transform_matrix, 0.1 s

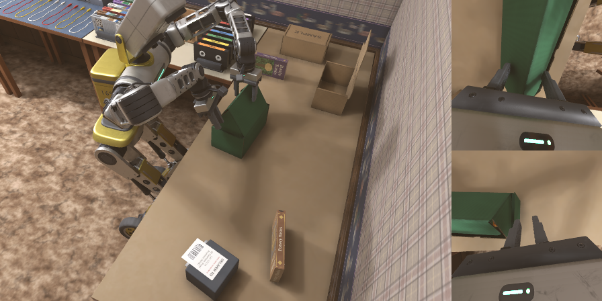R 361 -124 195, 45 -6 -89, -7 -100 4, 24. L 429 63 186, 8 -3 -100, -94 32 -8, 65. Base. Camera 512 -953 1009, -9 65 -75, 98 19 4
right matrix: 0.893 -0.067 0.446 0.361 -0.043 -0.997 -0.063 -0.124 0.449 0.037 -0.893 0.195; gripper: 0.024
left matrix: -0.322 -0.944 0.076 0.429 -0.947 0.321 -0.032 0.063 0.006 -0.082 -0.997 0.186; gripper: 0.065
base: 0.000 0.000 0.000

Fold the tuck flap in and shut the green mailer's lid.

right matrix: 0.967 0.115 0.227 0.390 0.117 -0.993 0.006 -0.172 0.226 0.021 -0.974 0.206
left matrix: -0.322 -0.936 0.144 0.422 -0.947 0.318 -0.053 0.066 0.004 -0.153 -0.988 0.171; gripper: 0.064
